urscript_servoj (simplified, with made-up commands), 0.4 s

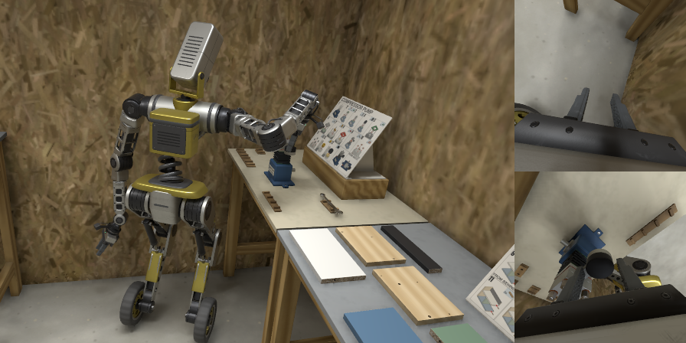R joints 86 146 -60 126 122 -112 -98, 70 -452 984, 2 21 -98, -100 7 0, 59. L joints 9 22 -121 29 44 -32 21, 19 411 309, -23 46 -86, 83 56 8, 40. Torso joints 304. Base. Camera -1445 -553 1448, 92 14 -36, 19 -98 11
right: servoj([1.4957, 2.5543, -1.0532, 2.1921, 2.1355, -1.9475, -1.7138])
right: rq_move(119)
left: servoj([0.1571, 0.3783, -2.1123, 0.5065, 0.7692, -0.5643, 0.3740])
left: rq_move(163)
set_torso([0.304])
set_base([0.000, 0.000, 0.0000])

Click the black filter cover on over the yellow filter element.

right: servoj([1.4740, 2.5448, -1.0060, 2.1696, 2.1679, -1.9696, -1.7046])
right: rq_move(117)
left: servoj([0.1566, 0.3775, -2.1120, 0.5048, 0.7701, -0.5637, 0.3728])
set_base([0.000, 0.000, 0.0001])
